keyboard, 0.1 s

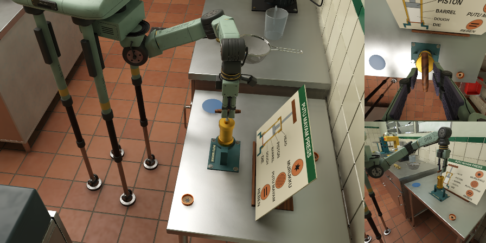R 134 881 945, 0 100 0, -8 0 -100, 34. Base. Camera 1131, -2 70 71, 100 3 0

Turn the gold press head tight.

> d4 r17 w13 k1 l2
